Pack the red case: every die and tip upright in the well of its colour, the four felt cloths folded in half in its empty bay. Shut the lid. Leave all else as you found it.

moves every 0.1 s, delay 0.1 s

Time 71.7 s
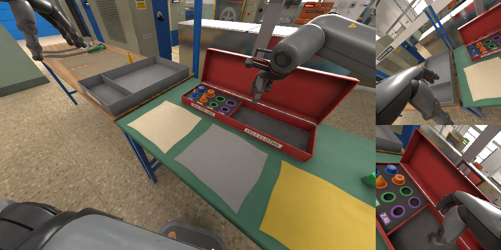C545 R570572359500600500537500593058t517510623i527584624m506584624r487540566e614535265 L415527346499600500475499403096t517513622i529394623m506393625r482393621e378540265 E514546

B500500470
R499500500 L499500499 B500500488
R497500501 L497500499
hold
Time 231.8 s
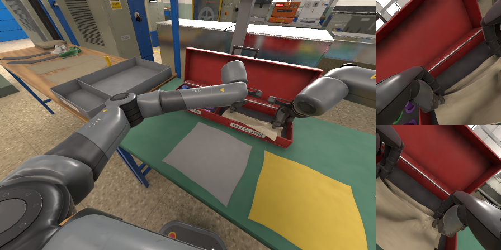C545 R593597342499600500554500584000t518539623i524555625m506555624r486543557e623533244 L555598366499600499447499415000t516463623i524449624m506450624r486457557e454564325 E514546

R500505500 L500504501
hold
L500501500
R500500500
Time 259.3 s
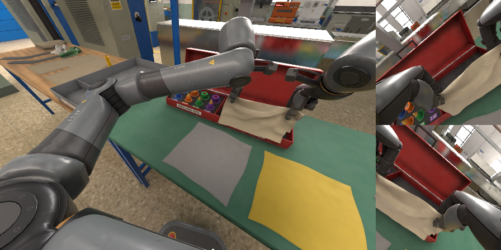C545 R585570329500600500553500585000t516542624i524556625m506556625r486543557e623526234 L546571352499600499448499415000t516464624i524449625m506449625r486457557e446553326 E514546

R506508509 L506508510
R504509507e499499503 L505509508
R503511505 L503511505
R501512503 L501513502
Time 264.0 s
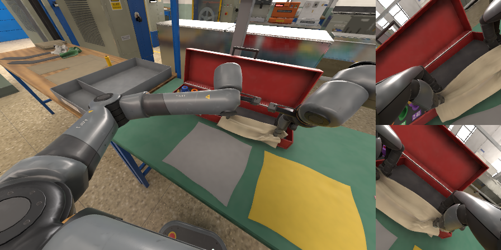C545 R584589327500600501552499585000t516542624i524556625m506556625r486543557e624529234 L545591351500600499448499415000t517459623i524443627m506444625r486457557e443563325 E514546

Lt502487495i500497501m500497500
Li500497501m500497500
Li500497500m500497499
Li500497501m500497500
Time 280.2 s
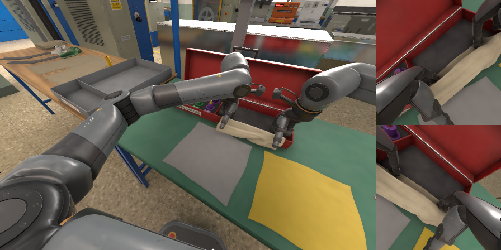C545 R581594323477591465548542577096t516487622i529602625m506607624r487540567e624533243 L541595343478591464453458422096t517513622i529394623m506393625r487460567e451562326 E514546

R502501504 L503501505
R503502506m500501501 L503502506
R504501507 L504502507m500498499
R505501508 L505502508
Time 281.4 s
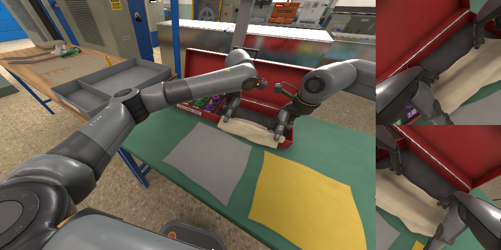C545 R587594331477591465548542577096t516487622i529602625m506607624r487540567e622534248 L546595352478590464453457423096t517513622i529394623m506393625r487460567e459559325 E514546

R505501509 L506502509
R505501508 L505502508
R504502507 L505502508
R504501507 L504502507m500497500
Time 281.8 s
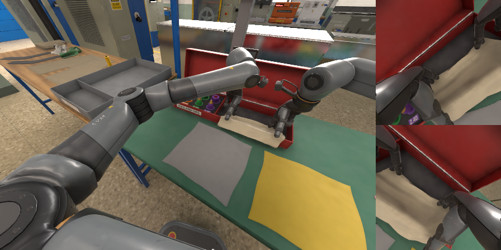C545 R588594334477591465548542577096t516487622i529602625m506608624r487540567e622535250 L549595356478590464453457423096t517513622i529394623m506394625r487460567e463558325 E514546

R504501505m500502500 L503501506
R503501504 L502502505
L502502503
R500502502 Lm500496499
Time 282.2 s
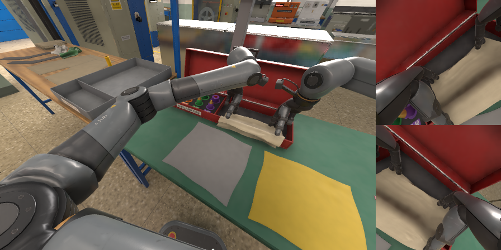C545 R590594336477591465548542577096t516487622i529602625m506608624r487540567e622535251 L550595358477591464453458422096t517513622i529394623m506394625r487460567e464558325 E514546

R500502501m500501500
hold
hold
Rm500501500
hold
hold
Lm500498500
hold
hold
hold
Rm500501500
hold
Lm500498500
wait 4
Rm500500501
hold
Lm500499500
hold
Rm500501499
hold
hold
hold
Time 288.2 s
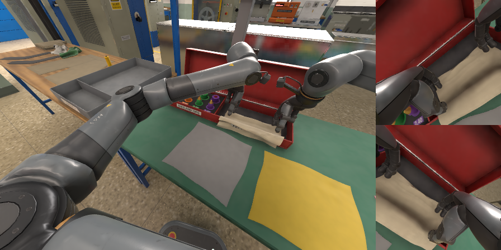C545 R589589335482594471549535580038t517517624i526572625m506571625r487540567e622533247 L549590356482594470451465420033t517478624i526429625m506428625r487460567e460558325 E514546

R499499498502500499500t500504499i500495499m500496499r500500499 L499499498502500499500t500497499i500502499m500501499
R499499498503500499500t500501500i500498500m500498500r500500501 L499499498502500499500t500499500i500501500m500502500
R498498498503500499500t500502500i500498500m500499500r500500501 L499498498502500499500t500497500i500502500m500502500
R498499497502500498500t500507499i500497499m500497499r500500499 L498499498502500499500t501492498i500504499m500504499r500500498
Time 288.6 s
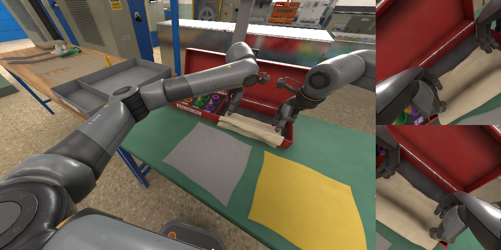C545 R588589334483595475550530581031t517521624i525569625m506569625r487540567e623533245 L549590356483595473451469419028t517475624i525431625m506431624r487460567e458558325 E514546

R499499497502500498500t500503500i500500499m500499500r500500499 L498499498502500499500t500498500i500501500m500501500r500500501
R499499498502500499500t500502500i500501500m500500501r500500499 L498499498502500499500t500502500i500499500r500500501
R498498498502500499500m500501500r500500501 L499498497502500498500r500500501
R498498497502500499500m500501500 L499498497502500498500
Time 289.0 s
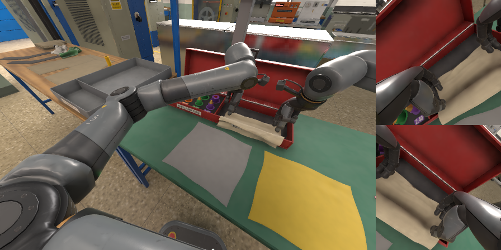C545 R588588333485596477551527582027t517525624i525568624m506568625r487540566e623532244 L548589355485596476450472418024t517473623i525432624m506432624r487460567e456559326 E514546

R498499497502500499500 L499498498502500499500
R499499498502500499500 L499499498502500499500
R499499498502500498500 L499499498502500499500
R498498498502500498500 L498499498502500499500
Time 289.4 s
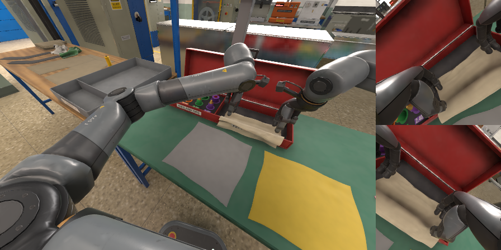C545 R587588332487597480551523583028t517525624i526569625m506569625r487540567e623532242 L548589354487597479450476417026t517475623i525432624m506432624r487460567e454559326 E514546

R498498497502500499500 L498498498502500499500
R499499497502500499500 L498499498502500499500
R499499497502500499500 L499499498502500499500
R499499498502500499500 L499499498502500499500
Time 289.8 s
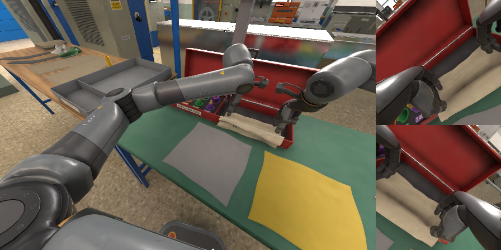C545 R587587331489598483552520583028t517525624i526569625m506569625r487540567e623531241 L547588353489598482449479416026t517475623i525432624m506432624r487460567e452560326 E514546

R498498498502500499500 L499498498502500498500
R498498498502500498500 L498498498502500498500
R498499498502500498500 L498498497502500499500
R498499497502500499500 L499499498502500499500
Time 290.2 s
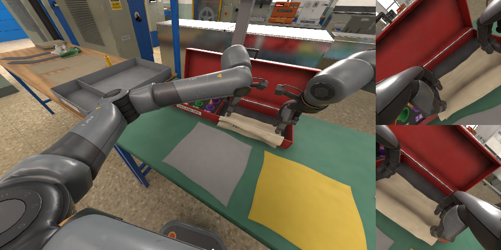C545 R586587331491599486552516584028t517525624i526569625m506569625r487540567e623531240 L547588353491598485449482416026t517475623i525432624m506432624r487460567e450560326 E514546

hold
L500500500501500500500
hold
hold
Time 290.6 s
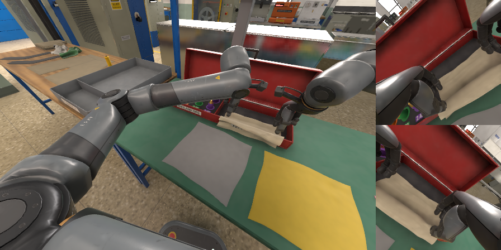C545 R586587330492599488552515584028t517525624i526569625m506569625r487540567e624531239 L546588352492599487449484416026t517475623i525432624m506432624r487460567e450560326 E514546

R499500499501500499500 L499499499501500499500
R499499498502500499500 L499499498
R498498497502500499500 L498499497502500499500
R499498497502500499500 L498498497502500499500
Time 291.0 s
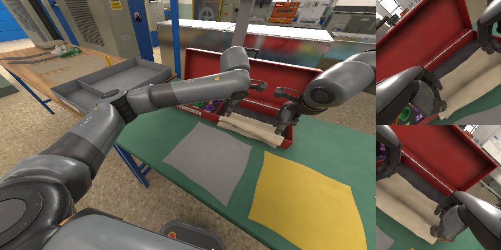C545 R585586329493599489552513584028t517525624i526569625m506569625r487540567e624530238 L546587352493599488449486415026t517475623i525432624m506432624r487460567e449561326 E514546

R499499498502500498500 L499498498502500499500
R498499498502500498500 L499498498502500499500
R498499498502500499500 L499499498502500499500
R498498497502500499500 L498499498502500498500
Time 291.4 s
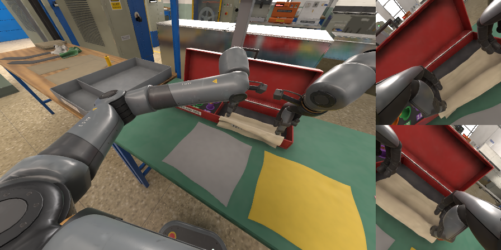C545 R585586329495600492552509585028t517525624i526569625m506569625r487540567e624530237 L546587351494599491448489415026t517475623i525432624m506432624r487460567e447561325 E514546

R498499497502500499500 L498499498503500498500
R499499498503500499500 L499499498
R499499498503500499500 L499500498502500499500
R499500498502500498500 L499500498502500499500
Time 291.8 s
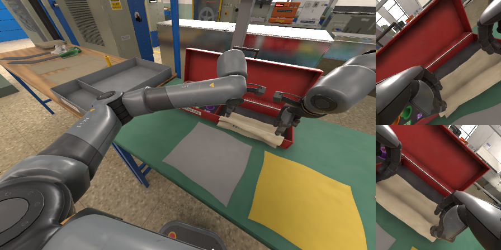C545 R584585328497600496553505585028t517525624i526569625m506569625r487540567e624530235 L545586350497600495448494415026t517475623i525432624m506432624r487460567e445562325 E514546

R499500498502500498500 L498500498502500499500
R498500498 L499499499502500499500
R499500498502500499500 L499500498502500499500
R499501498502500499500 L499501498502500499500
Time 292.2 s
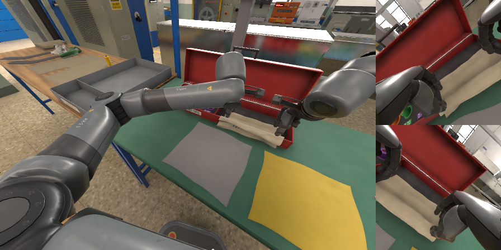C545 R584585327499600498553502585028t517525624i526569625m506569625r487540567e624530234 L545586350498600498448497415026t517475623i525432624m506432624r487460567e444562325 E514546

R499503498 L499503498
R499505498 L499505498501500499500
R499507499 L499507499
R499507499 L500507500
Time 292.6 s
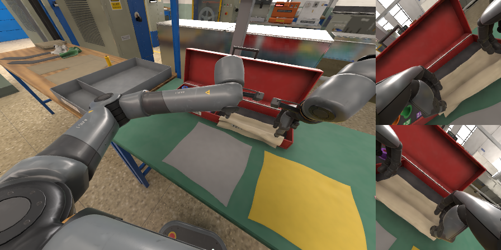C545 R584587326499600500553500585028t517525624i526569625m506569625r487540567e624530234 L544588349500600499448499415026t517475623i525432624m506432624r487460567e443564325 E514546

R500507500 L500507500
R500507500 L500507500
R500507500 L500507500
R500507500 L500507500
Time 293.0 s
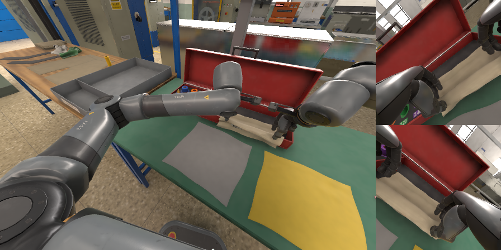C545 R584591326499600500553500585028t517525624i526569625m506569625r487540567e624531234 L544591349500600499448499415026t517475623i525432624m506432624r487460567e442565325 E514546

R500507500 L500508500
R499507500 L500508500e498500500
R499507500 L499507500
R500507500 L499506500
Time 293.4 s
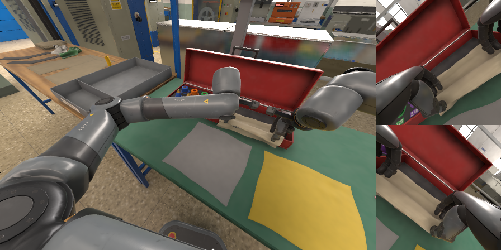C545 R583593326499600500553500585028t517525624i526569625m506569625r487540567e624531235 L544594349500600499448499415026t517475623i525432624m506432624r487460567e441566324 E514546

R500507500 L500507500
R500507500 L500507500
R500507500 L500506500
R500505499 L500505500
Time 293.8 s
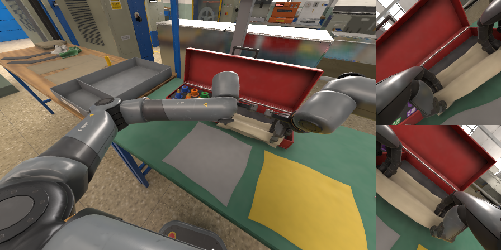C545 R584596327499600500553500585028t517525624i526569625m506569625r487540567e624532235 L544597349500600499448499415026t517475623i525432624m506432624r487460567e441567324 E514546

R500503499 L500503500
R500502500 L500502500
hold
hold
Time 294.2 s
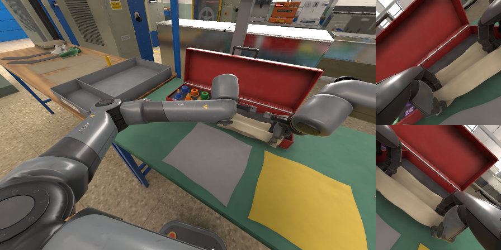C545 R584597326499600500553500585028t517525624i526569625m506569625r487540567e625533236 L545598349500600499448499415026t517475623i525432624m506432624r487460567e441568324 E514546

hold
R500499500t500505500i500495500m500495500 L499499499t500495500i500504500m500505500
R500498500
Rt500505500i499495500m500495500 L500499500m500505500
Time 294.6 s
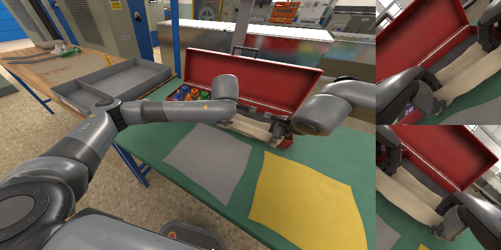C545 R584597326499600500553500585021t517528624i525565625m506565625r487540567e625532236 L544598349500600499448499415020t517472623i525434624m506435624r487460567e441568324 E514546

Rt500505500i499494500m500495500 Lt500496500i500504500m500505500
R500499500t500504500m500495500 L500498500i500504500m500505500
R500498500t500504500i499494500m500495500 Lt500497500i500504500m500505500
Rt500505500i499494500m500495500 Lt500496500i500504500m500505500
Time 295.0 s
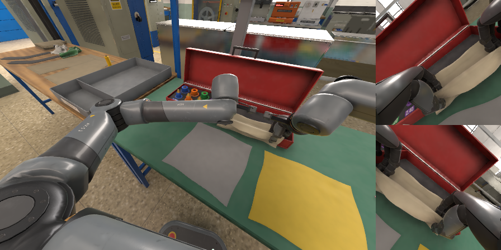C545 R584597326499600500553500585010t517533624i525559625m506559625r487540567e625532236 L544597349500600499448499415013t517469624i525439624m506441625r487460567e441567324 E514546

Rt500505500i499494500m500495500 Lt500495500i500504500m500505500
Rt500505500i499493500m500494500 Lt500495500i500504500m500505500
Rt500507499i499492499m500493499 Lt500494500i500505500m500505500
Rt500503499i499491498m500492499 Lt500498499i500505500m500506499
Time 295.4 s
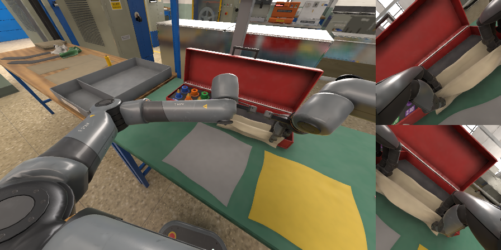C545 R584596327499600500553500585006t517533625i524556626m506556626r487540567e625532236 L544597349500600499448499415008t517468625i524444625m506445626r487460567e441567324 E514546

Rt500509498i499492498m500495498r500500499 Li500505500m500507499
R499502499500500500500t501510497m500495497r500500497 Li499505500m500503499
L500500500i499506499
Rr500500497 Lt500495499i500503499m500504498
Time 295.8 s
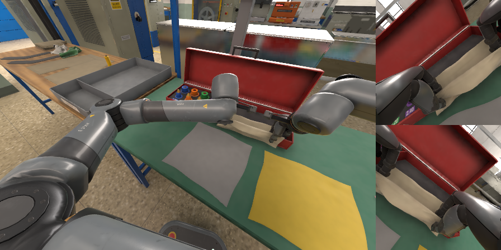C545 R583596327499600500553500585006t516532625i524553626m506554625r487540564e625532236 L544597349500600499448499415007t517470624i524448625m506446626r487460567e441567324 E514546

R500501499r500500497 Lt501492498m500506497r500500498
Rr500501498 Lr500500497
Lm500505498r500500497
Rr500501499 Lr500500497
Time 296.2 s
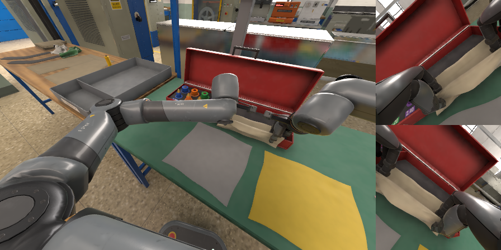C545 R583596327499600500553500585006t516532625i524553626m506554625r487541562e625532235 L544597349500600499448499415006t517470624i524447625m506447626r487460564e441567324 E514546

Li500503499
Lr500499498
hold
hold
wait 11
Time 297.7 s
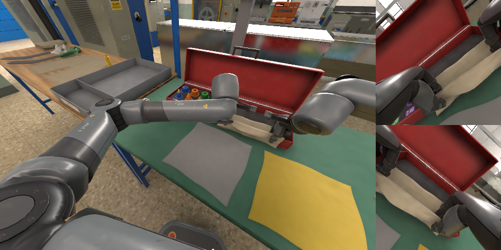C545 R583596326499600500553500585006t516532625i524553626m506554625r487541561e625532235 L544597349500600499448499415006t517470624i524447625m506447626r487459562e441567324 E514546

R500499500 L500498500
R500497500 L499496500
R500496500 L499495499
R500494499 L500494499
R499494499 L500494499
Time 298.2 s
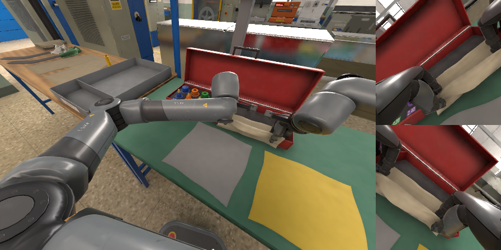C545 R583595326499600500553500585006t516531625i524553626m506554625r487541561e624532235 L544596349500600499448499415006t517470624i524447625m506447626r487459562e441567324 E514546

R499494500 L500495499
R499494500 L500495499
R499494499 L499495499
R500494499 L499494499
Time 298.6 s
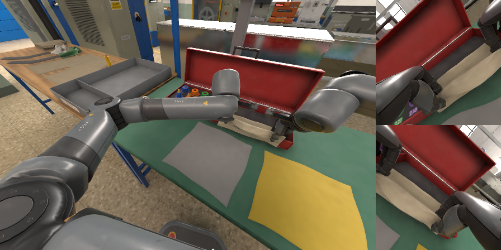C545 R583593326499600500553500585006t516531625i524553626m506554625r487541561e624532234 L544594349500600499448499415006t517470624i524447625m506446626r487459562e441566324 E514546

R500494499 L499495499
R500494499 L500495499
R500495499 L500495499
R499495500 L499495499
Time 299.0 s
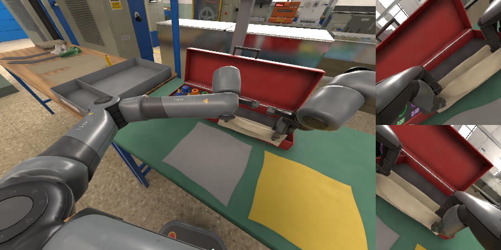C545 R583591326499600500553500585004t516532625i524553626m506554625r487541561e624531234 L544592349500600500448500415003t517468624i524449625m506448625r487459562e442565324 E514546

R499496500 L499496499
R499497499 L499497500
R500497499 L500497500
Lt500495499
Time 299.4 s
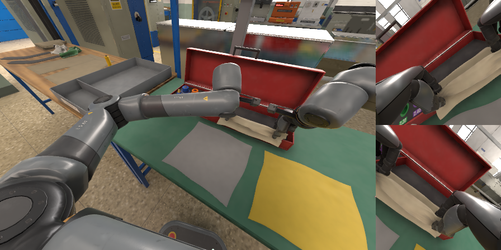C545 R583590326499600500553500585000t517535624i524550625m506553624r487541561e624531234 L544590349500600499448499415001t517467623i524448625m506449625r487459562e442565325 E514546

L500498499
R500499500
hold
hold
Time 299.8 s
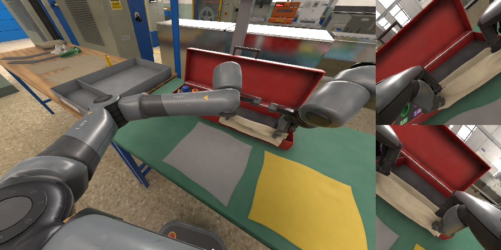C545 R583589326499600500553500585000t517536624i524551625m506553625r487541561e624531234 L544590348500600499448499415001t517466624i524448625m506450625r487459562e442564325 E514546

hold
Rt501509498i500496499m500497499 Lt500494499i500503499m500504499
R500499500t501514496i499494498m500495498 Lt501489497i500505498m500506497r500500499
Rt502520493i499491496m500493496r500500498 L500499500t501483495i499508497m500508496r500499498
R500498500 L500498500i499509496m500509495r500500497
Rr500501497 L500498500r500499497
R500498500m500492496 L500498500t502483494
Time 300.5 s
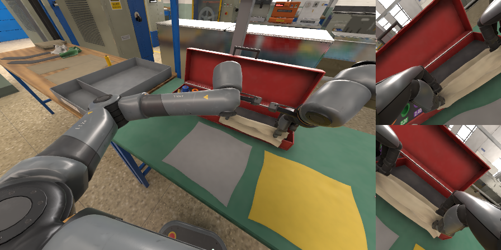C545 R583589326499600500553500585000t516537624i524552625m506553624r487542559e624531234 L544589348500600499448499415000t517465624i524448625m506450625r487458559e442564325 E514546

R500497500r500501498 L500497500i499509497r500499498
R500496500 L500496500
R500495499 L500495500
R500494499r500500499 L500494500
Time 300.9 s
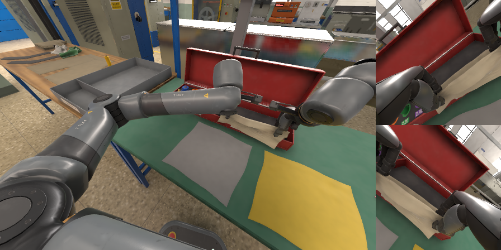C545 R583587326499600500553500585000t516537624i524552625m506553625r486543557e624530233 L544588348500600499448499415000t517465624i524449625m506450625r486457557e442563325 E514546

R500493500e499495499 L500492500
R500491500 L500491500
R499488500 L499489500
R500487500 L499487499
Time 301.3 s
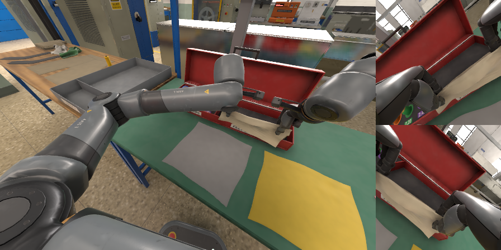C545 R583584326499600500553500585000t516537624i524552625m506553625r486543556e624529233 L544585349500600499448499415000t517465624i524449625m506450625r486457557e443562325 E514546

R500485500 L500484500
R500483500 L501482500
R500481500 L500481500
R500480500 L500481499
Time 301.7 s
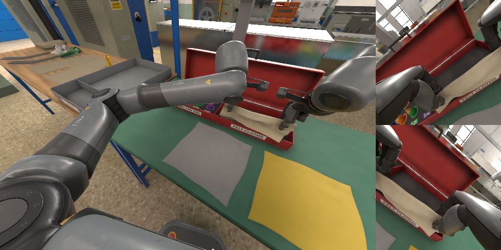C545 R583577326499600500553500585000t516537624i524552625m506553625r486543556e623528232 L544577349500600499448499415000t517465624i524449625m506450625r486457557e444559326 E514546

R500480500 L500480500
R500480500 L500480500
R500481500 L500480500e503487501
R500482500 L500481500
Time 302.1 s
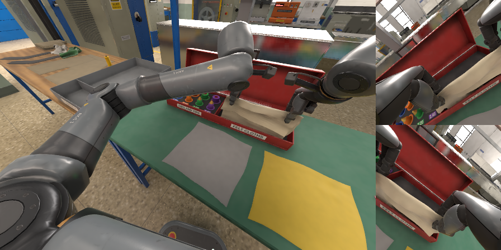C545 R583567326499600500553500585000t516537624i524552625m506553625r486543556e623526232 L544568349500600500448499415000t517465624i524449625m506450625r486457557e445554326 E514546

R500482500 L500482500
R500484500 L500484499
R500487500 L500487500
R500489500 L500489500
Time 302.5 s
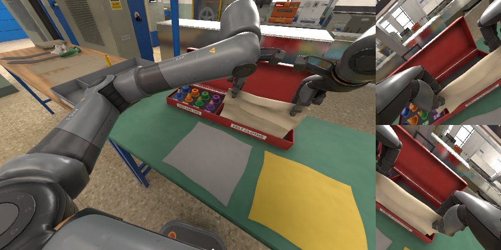C545 R583561326499600500553500585000t516537624i524552625m506553625r486543556e623525233 L544562349500600500448499414000t517465624i524449625m506450625r486457557e447550326 E514546

R499492500 L500492500
R500495500 L500494500
R500497500
hold
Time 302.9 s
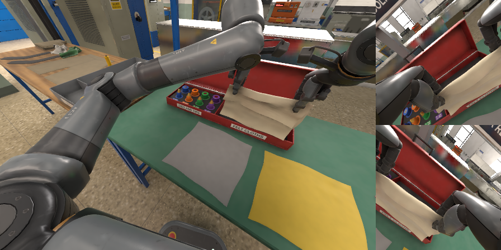C545 R583558326499600500552500585000t516537624i524552625m506553625r486543556e622525233 L544559349499600500448499414000t517465624i524449625m506450625r486457557e448549326 E514546

hold
hold
hold
hold
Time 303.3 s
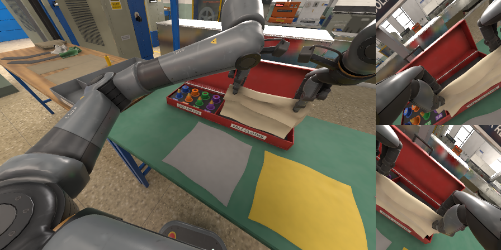C545 R583558326499600500552500585000t516537624i524552625m506553625r486543556e622525233 L544559349499600500448499414000t517465624i524449625m506450625r486457557e448549326 E514546

hold
hold
hold
hold
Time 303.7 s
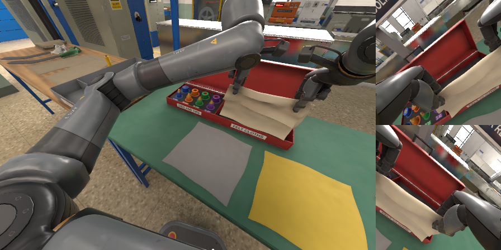C545 R583559326499600500552500585000t516537624i524552625m506553625r486543556e622525233 L544559349500600500448499414000t517465624i524449625m506450625r486457557e448549326 E514546

hold
hold
hold
hold
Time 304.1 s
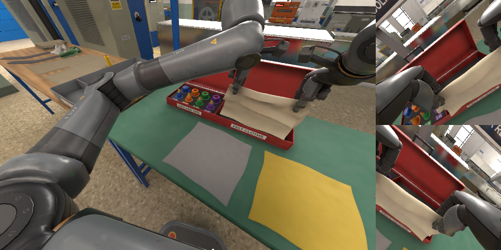C545 R583559326499600500553500585000t516537624i524552625m506553625r486543556e622525233 L544559349500600500448499414000t517465624i524449625m506450625r486457557e448549326 E514546

hold
hold
hold
hold
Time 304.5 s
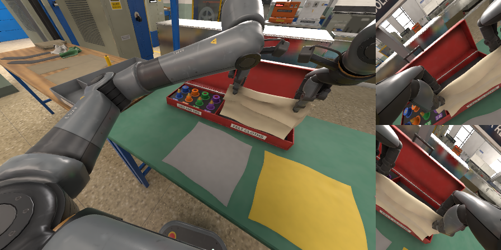C545 R583559326499600500553500585000t516537624i524552625m506553625r486543556e622525233 L544559349500600500448499414000t517465624i524449625m506450625r486457557e448549326 E514546

R501500502 L501500501
R503501504 L502501504
R505503507 L504502507
R506503510 L506503510
R508504514e499498507 L508504514
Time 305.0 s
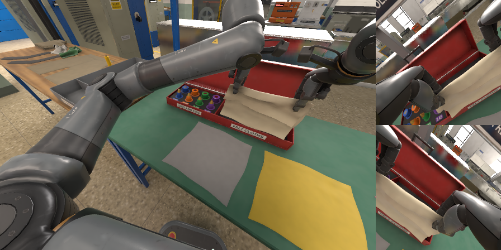C545 R585559328499600500553500585000t516537624i524552625m506553625r486543556e622525234 L546560351499600500448499415000t517465624i524449625m506450625r486457557e449549326 E514546

R510504517 L510505517
R511505519 L511505518
R512506519 L511506518
R512505519 L511505518
